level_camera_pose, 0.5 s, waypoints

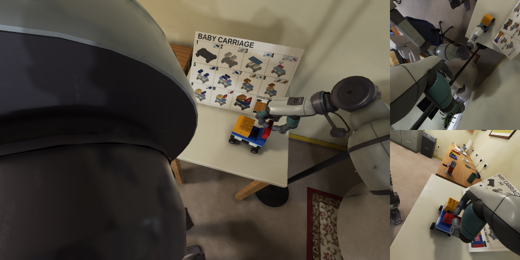R 267 551 310, -6 100 -3, -86 -4 50, 2, tips 24 41 133, 27 72 135, 9 55 79. L 365 37 379, 84 44 32, 9 -69 71, 53, tips 22 -8 153, 21 -108 154, 9 -54 93. Base. Head 67 62. Camera 1444, 0 88 48, 100 0 0
R567638327494600497414496550002t500500500i500500500m500500500 L591509345584544532509431571053t500500500i500500500m500500500 B500500500 E500500

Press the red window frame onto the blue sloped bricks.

R568639327491598483416502554000t501507497i501494497m500500501 L591509345584544532509431571054i500499500
